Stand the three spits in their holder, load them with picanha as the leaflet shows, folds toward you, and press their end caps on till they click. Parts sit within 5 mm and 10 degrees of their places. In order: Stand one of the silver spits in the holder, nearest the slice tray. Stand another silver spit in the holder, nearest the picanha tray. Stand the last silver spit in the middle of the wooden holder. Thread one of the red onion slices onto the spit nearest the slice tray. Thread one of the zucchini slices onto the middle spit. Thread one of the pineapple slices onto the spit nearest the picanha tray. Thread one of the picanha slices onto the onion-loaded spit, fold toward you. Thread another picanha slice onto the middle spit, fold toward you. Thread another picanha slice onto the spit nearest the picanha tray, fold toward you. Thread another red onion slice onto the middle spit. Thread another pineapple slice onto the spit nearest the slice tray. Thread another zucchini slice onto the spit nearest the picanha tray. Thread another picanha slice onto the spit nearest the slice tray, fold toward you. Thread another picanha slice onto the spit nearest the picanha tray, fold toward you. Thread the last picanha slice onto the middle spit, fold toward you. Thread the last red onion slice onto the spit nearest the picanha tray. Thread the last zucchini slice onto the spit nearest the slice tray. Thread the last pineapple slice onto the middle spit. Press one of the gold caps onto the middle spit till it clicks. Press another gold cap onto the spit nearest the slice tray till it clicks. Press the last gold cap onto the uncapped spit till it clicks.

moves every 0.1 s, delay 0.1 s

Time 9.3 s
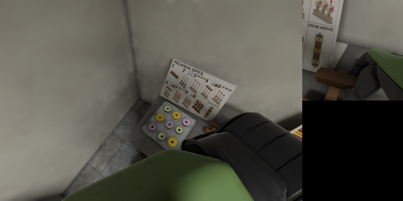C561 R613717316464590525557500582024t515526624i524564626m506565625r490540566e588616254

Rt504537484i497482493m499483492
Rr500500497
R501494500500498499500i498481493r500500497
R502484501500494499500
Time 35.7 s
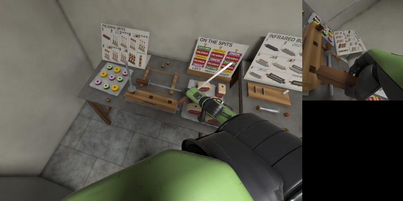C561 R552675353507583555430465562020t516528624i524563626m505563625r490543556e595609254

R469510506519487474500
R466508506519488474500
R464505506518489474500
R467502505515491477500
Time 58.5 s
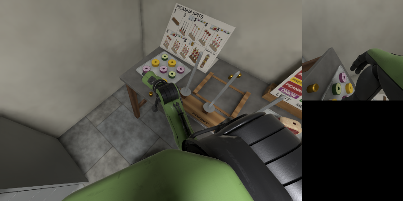C561 R498640351519582553424478561067t515506624i524587625m507588625r490540566e539636254

R493516523493510511500
R491524537489516517500
R490528547487522523500
R492528554486526526500
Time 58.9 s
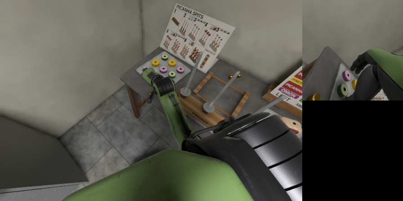C561 R494649363510591540441473577067t515506624i524587625m507588625r490540566e537635263

R495526556486528527500
R499522555486530527500
R503518553487531527500
R507514551489531526500
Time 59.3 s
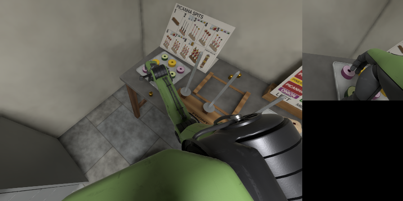C561 R491660385484597520490479597067t515506624i524588625m507588625r490540566e532630283

R510510547490531525500
R511506538492526520500
R511503527495520515500
R507501514497511508500
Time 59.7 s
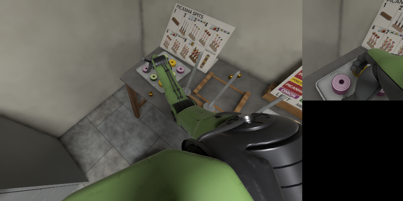C561 R493664403460590518535497594067t515506624i524588625m507588625r490540566e529620300

R504499505499504503500
hold
hold
R492507505501498500500
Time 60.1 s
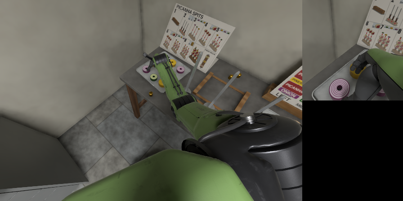C561 R495664406457588519542501591067t515506624i524588625m507588625r490540566e528618304

R484514509501496500500
R482517509500495499500
R485518506500496499500
R492517503
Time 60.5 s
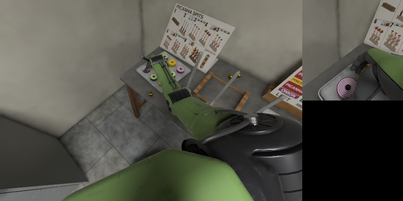C561 R489670409457588517536500593067t515506624i524588625m507588625r490540566e524614308

R497515500500499500500
R500508500
R500503500
hold
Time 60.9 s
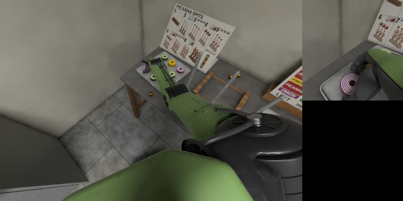C561 R487675410456588517535500594067t515506624i524588625m507587625r490540566e520610311

R500501500500500500500
Rm499501501
Rt500505500i500495500m499496501
Rt500506500i500494500m499495500
hold
Rt500505500i500495500m500495500
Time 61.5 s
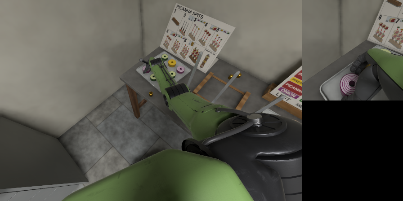C561 R487674410456588517535499594060t515509624i524584625m507585625r490540566e521610311

Rt500504500i500495500m500495500
Rt500504500
Rt500501500i500499500m500499500
R499501499t500505500i500498500m500499500r500500499
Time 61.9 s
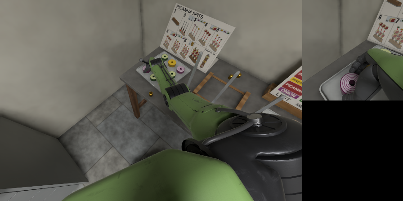C561 R487675410456588517535499594051t515514624i524579625m507580625r490540566e521610311

R499500499t500508500i500496500m499497500r500500497
R499493500
R499484500t500508499i499493499m499495499r500500497
R498474502t501508499i499493499r500500497
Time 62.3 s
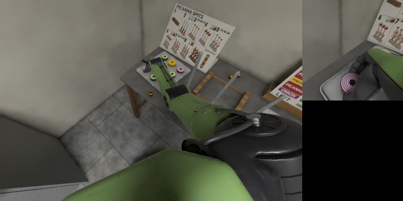C561 R487673409456588517535500594048t515516625i524579626m506579625r490540563e521611310

R497468504500500499500
R494458506499499498500m500497500r500500497
R492449507499498498500r500501497
R491442505499498497500t501507499i500495500m501498500
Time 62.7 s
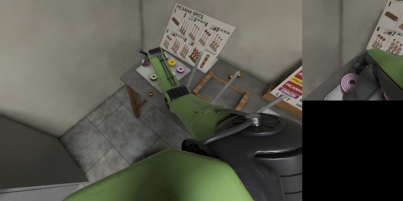C561 R486657411458589516534500594047t515516625i523577625m506578625r490540560e522612310

R493440501498497497500
R494439497498497497500t500506499i500496500m500499500r500501499
R496440493498497497500t500505500r500501500
R497441488498497497500t500504500i499497500r500500502
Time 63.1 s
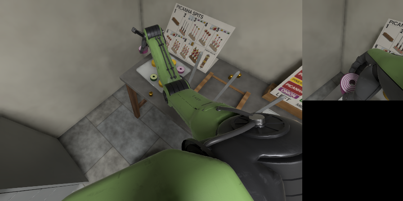C561 R483631411462592512531500595047t515516624i524577626m506578625r490542558e520607314

R499442484498497497500t500503500m500499500
R501444480498497497500m501500500r500499503
R502447478498497497500t501503500
R502457479498497497500r500500502
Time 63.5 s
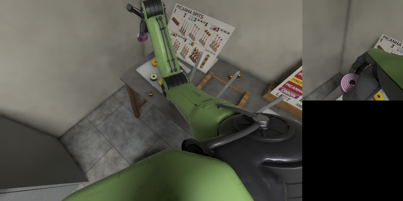C561 R484606403465593509527501596048t515515625i523578626m507578625r490541560e518602317

R502468482498498498500
R501483490499499499500t500504499m499499499r500500501
Rt500505499
hold
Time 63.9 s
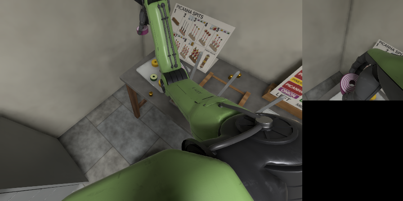C561 R485595397468594506524502597048t515515624i523578626m507578625r490541562e517598320

Rt501507499i500496499m500498500r500500499
Rt501508499i500495499m500497500r500501497
Rt501509499i500494499
R499500499t500508499r500501497
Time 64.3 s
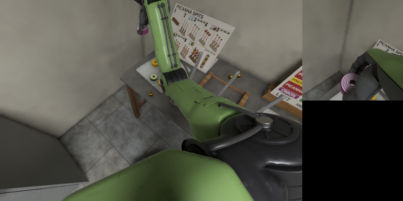C561 R485595397468594506524502597047t515516624i524577625m506578625r490542560e517598320

Rr500501498
Rt500506500i499496500
Rm500498500
Rt501505500r500499501
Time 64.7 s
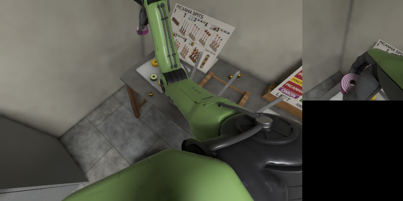C561 R484595397467594506524502597047t515516624i524577626m506578625r490543558e517598320

Rt501504500i500497500m500499500
Rt501503500r500499502 B498500496
Ri500498500m501500500r500499503 B490500485
Rt500502500r500499503 B480501469
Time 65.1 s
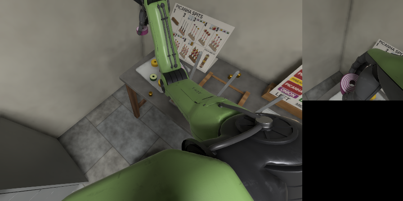C561 R485595397468594506524502597048t515515625i524577626m506578625r490542559e517598320

R503497497500500500500r500499503 B470501454
R504496496m499500500 B463502443
Ri500499499r500500502 B458502436
R500499499t500504499i500498499r500500501 B456503432
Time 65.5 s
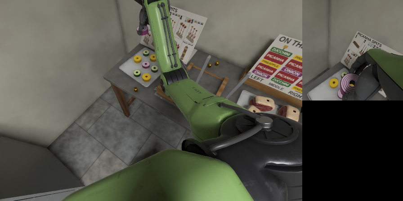C561 R485595397468594506524502597048t515514625i524577626m507578625r490540563e513598322

Rt500506499i500497499m500498499r500500499 B457503432
Rt500509499i499495500m500497499r500501498 B460502437
Rm500496499r500500497 B465502447
Rt501509499r500500497 B472501457
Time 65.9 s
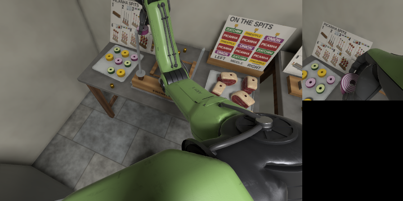C561 R485594397468594506524502597047t515516624i524577625m506578625r490541562e513598322

Rt501507499r500500497 B482501472
R498501501t501505499i500497499m500498500r500501498 B492500488
R497502502t500503500m500499500
Rt500503500i500498500r500500501
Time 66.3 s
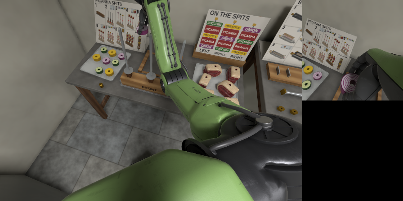C561 R484594397467594506524502597047t515516624i524577625m506578625r490541559e516598320

Rt500504500i500497500r500500502
Rt501506500
Rm500498500
hold
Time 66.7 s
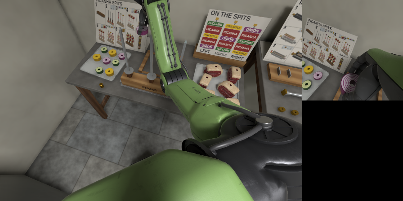C561 R484595397468594506524502597047t515515625i524577626m506578625r490542560e517598320

Rt500504500m500499500
Rt500503500i499498500
Rr500499501
R499498499t500503500r500499502
R495491494501500502500t500502500r500499502
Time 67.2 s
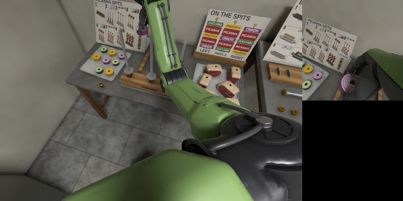C561 R484595397468594506524502597048t515515625i523577626m506578625r490541561e517598320

R489481488502500504500m501500500r500500502
R484470481503499506500r500500502
R481462475503499507500
R483464474503499507500i500498500m499499500
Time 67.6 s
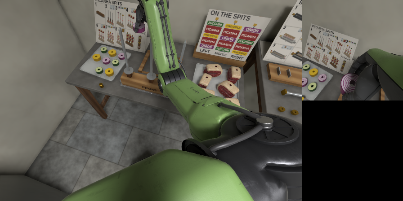C561 R480587392462592508524501597048t515515625i523577626m507578625r490541563e514598319

R487472479502500506500
R492484488501500504500
hold
hold
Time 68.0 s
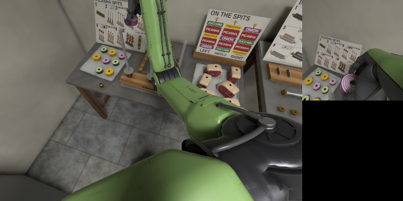C561 R475575384454588511523499597048t515515625i523577626m506578626r490541564e509595320

hold
R499501499i500499500
R500502499m501500500
hold
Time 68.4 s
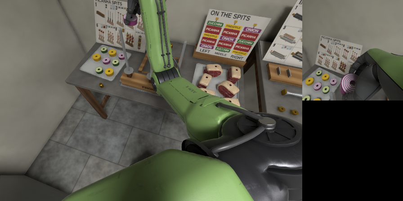C561 R474575383454588511523500597048t515515625i523577626m506578626r490541564e509595319

Rr500500501
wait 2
R500498500
R500494500e500495500
R500488500t500502499e500489500
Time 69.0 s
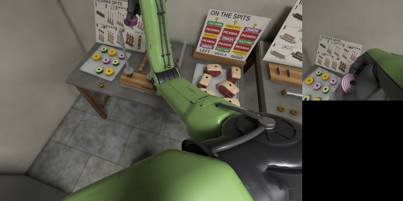C561 R474575384454588511523500597048t515515625i524577626m507579626r490541565e509596319

R500483500e500484500
R500479499e500480501
R500475499t500505499i500498499m499498499r500500499e499477501
R500476500t500506500i500497499r500500498e500477501
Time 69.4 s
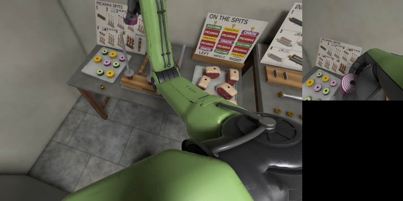C561 R475574384454588511523500597048t515515624i524577626m507579626r490541565e509595320

R500479500r500500497e500479500
R500481500t501506500i500497500m500497500e500481499
R500480500t501507500i500496500r500500497e500480500
R500480500e500481499
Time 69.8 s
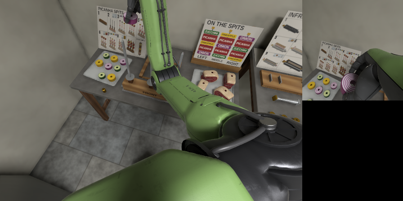C561 R475573384454588511523500597047t515516624i524577625m506578625r490541562e509594320

R500480500t500506499r500501498e500480499
R500478500t500504499i499498499m500498499e500479500
R500479500m500499499r500501500e500480500
R499480500t500503500m500499500r500500501e500481500
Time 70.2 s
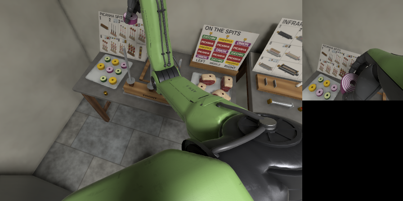C561 R475573384454588511523500597046t515516624i524576625m506578625r490541560e509594320

R499481500i500498500e500481499
R500480499t500506500i500497500m500497500e500480499
R500479499e500480499
R500478500t500505499m500498499e500479500
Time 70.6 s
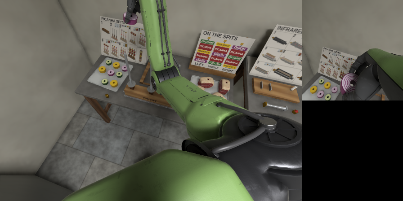C561 R474574384454588511523500597047t515516625i524577625m506578625r490541561e509595320

R500479500t500504499i500498500e500479500
R500483500t500503500m500499500e501482498
R500488500r500500501e501487497
Rt500504500m500498500
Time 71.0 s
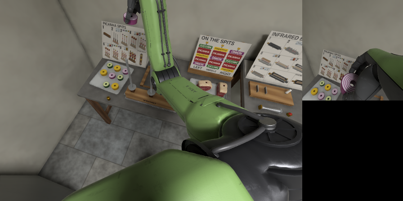C561 R475574384454588511523500597047t515515624i524577625m506578625r490541561e509595320

Rm500499500
R500499500t501503500
Ri500499500r500499501
Rt500502500
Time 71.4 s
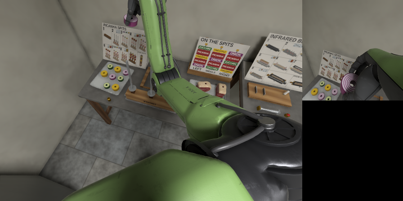C561 R475575384454588511523500597047t515515625i524577625m506578626r490541561e509596319

Rr500499502
R498509501500499500500
R497523504501498499500
R495541507501497497500r500500501
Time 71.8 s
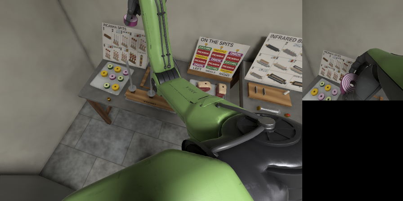C561 R474577384454588511523500597048t515515625i524577625m506578626r490540563e509597319

R495555507501495496500
R495563504501495496500
R497564501501495497500
R499556498501496497500
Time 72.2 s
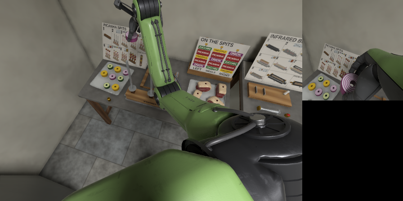C561 R472599386458590509516497599048t515515625i524577625m506578626r490540564e512608310

R500545496501497498500
R500527497501498499500
R500510499
hold
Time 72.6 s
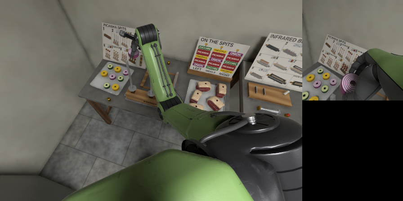C561 R472619385461592509511495599048t515515625i524577625m506578626r490540564e515617301

hold
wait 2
R501498500
hold
hold
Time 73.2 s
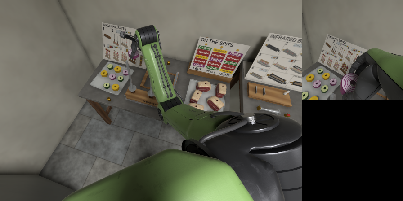C561 R472619385461592509511495599048t515515625i524577625m506578626r490540564e515618301

R487500496500493497500
R476501492500486494500
R474503491500485493500
R478505492500488495500
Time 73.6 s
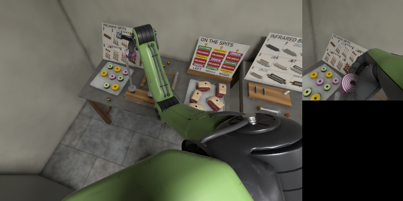C561 R467619384464593505501495600048t515515625i524577625m506578626r490540564e511616301

R487507495500493497500
R496510498
R499512499
R499512499
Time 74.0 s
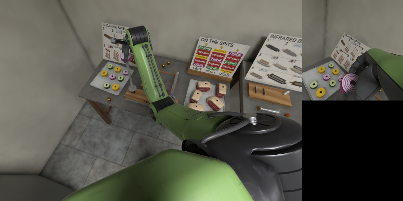C561 R462623381469595501489495599048t515515625i524577625m506578626r490540564e508616300

R499513499500500500500
R500516500500501500500
R501522500500504503500
R502528500500507506500
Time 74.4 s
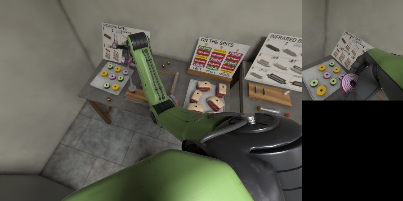C561 R462629381469595501489495599048t515515625i524577625m506578626r490540564e509618298

R502531500500508507500
R502532500500507506500
R501532499500504504500
R500532500
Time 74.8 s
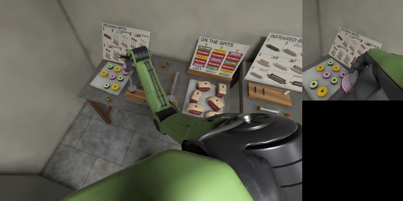C561 R462642381461592504500495600048t515515625i524577625m506578626r490540564e512623292

R500532500
R500531500
R501532500500500500500
R501532500
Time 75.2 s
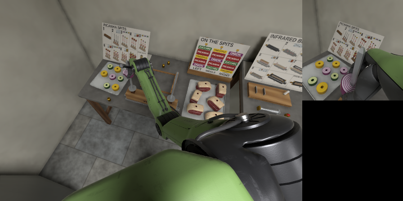C561 R462656381460591505501495600048t515515625i524577625m506578626r490540564e513625289

R500531500
R500531500
R500531500500501500500
R501531500
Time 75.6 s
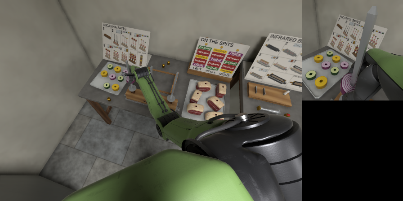C561 R462670381460591505502495600048t515515625i524577625m506578626r490540564e514625288

R501531500
R500530500
R500527500
R501522500
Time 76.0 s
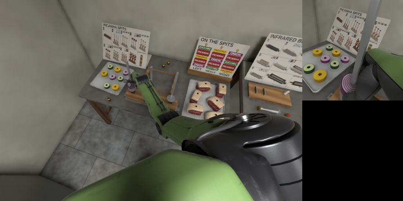C561 R462683381459591505502495600048t515515625i524577625m506578626r490540564e513624290

R501511500
hold
R500500500
hold
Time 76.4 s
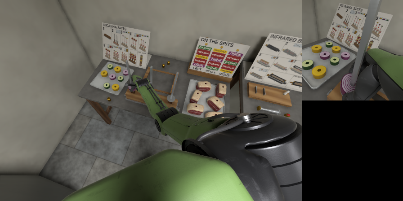C561 R462689381460591505502495600048t515515625i524577625m506578626r490540564e513623292

R500500500
hold
hold
R500501499
hold
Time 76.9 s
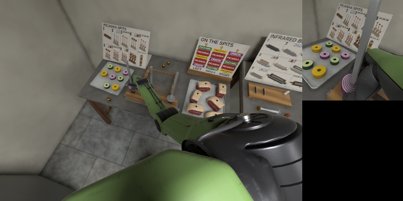C561 R462689381460591505502495600048t515515625i524577625m506578626r490540564e512623292

R500501500
hold
hold
hold
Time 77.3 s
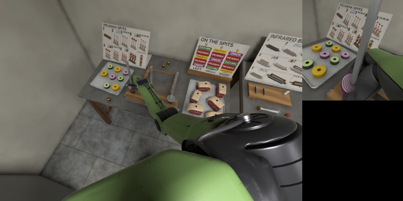C561 R462690381460591505502495600048t515515625i524577625m506578626r490540564e512623292

Rt500501500i500499500
Rt500501500i500499500m500499500
Rt500499500i500501500m500501500
Rt500497500i500503500m500503500
Rt500496500i500505500m500505500
Rt500493500i500508500m500507500
Rt500490500i500510500m500509500r500500501
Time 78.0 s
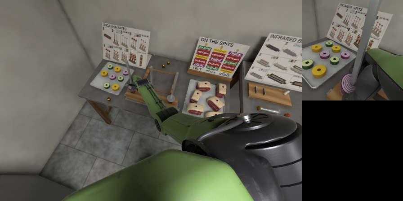C561 R462690381460591505502495600053t515512625i524580626m506581626r490540564e512623292

hold
Rr500500501
Rt500499500r500500501
R500499500
